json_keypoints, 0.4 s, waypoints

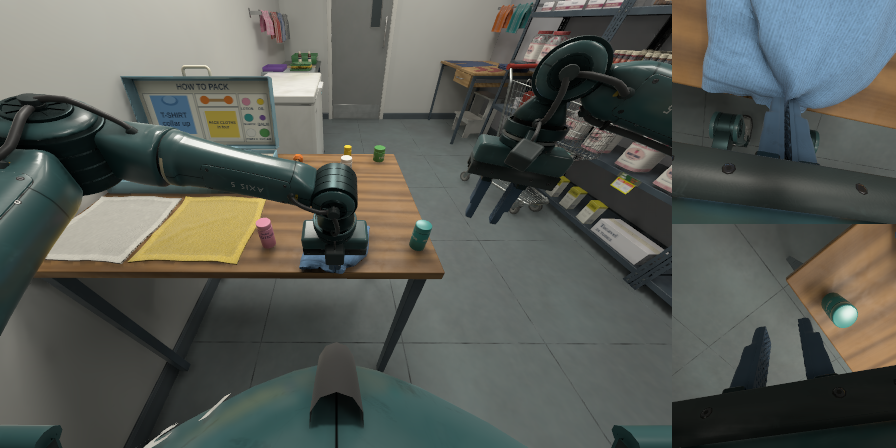R 421 -259 159, -2 5 -100, 41 91 4, 28. L 410 3 30, 18 0 -98, 0 -100 0, 3. Base. Head 0 42. Camera 113 0 408, 74 0 -67, 0 -100 0
{"right": {"points": [423.6, -264.8, 278.6, 410.8, -280.8, 157.9, 430.7, -236.9, 159.7]}, "left": {"points": [387.6, 2.5, 148.1, 409.6, -8.3, 30.0, 409.5, 14.4, 30.1]}, "base": [0.0, 0.0, 0.000], "head": [0.002, 0.732]}

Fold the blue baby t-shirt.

{"right": {"points": [423.5, -264.8, 278.3, 410.8, -280.8, 157.7, 430.7, -236.9, 159.4]}, "left": {"points": [381.7, 2.6, 146.7, 403.6, -6.8, 28.6, 403.5, 13.2, 28.7]}, "base": [0.1, 0.0, 0.000]}
